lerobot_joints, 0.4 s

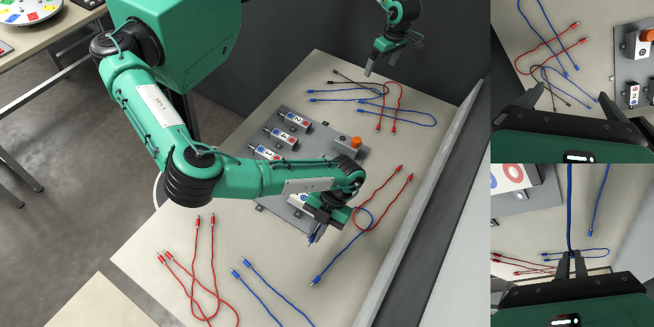R joints 91 24 -112 79 79 -90 -34, 671 -218 127, 2 -46 -89, 100 2 1, 11. L joints 98 69 -104 102 -88 83 -169, 555 431 210, -1 0 -100, -39 -92 1, 110. Torso joints 737. Base. Camera 725 -598 956, -34 46 -82, 81 59 -1
{"right_j1.pos": 91.1, "right_j2.pos": 23.6, "right_j3.pos": -112.3, "right_j4.pos": 79.1, "right_j5.pos": 78.7, "right_j6.pos": -90.5, "right_j7.pos": -33.5, "right_grip.pos": 10, "left_j1.pos": 97.9, "left_j2.pos": 68.6, "left_j3.pos": -103.7, "left_j4.pos": 102.3, "left_j5.pos": -88.3, "left_j6.pos": 83.1, "left_j7.pos": -169.5, "left_grip.pos": 100, "t1.pos": 737.1, "forward.pos": 0.0, "left.pos": 0.0, "turn_left.pos": 0.0}

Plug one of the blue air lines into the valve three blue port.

{"right_j1.pos": 90.1, "right_j2.pos": 33.3, "right_j3.pos": -101.5, "right_j4.pos": 89.9, "right_j5.pos": 89.2, "right_j6.pos": -78.7, "right_j7.pos": -33.8, "right_grip.pos": 0, "left_j1.pos": 97.9, "left_j2.pos": 68.5, "left_j3.pos": -103.8, "left_j4.pos": 102.2, "left_j5.pos": -88.4, "left_j6.pos": 83.1, "left_j7.pos": -169.5, "left_grip.pos": 100, "t1.pos": 737.4, "forward.pos": 0.0, "left.pos": 0.0, "turn_left.pos": 0.0}
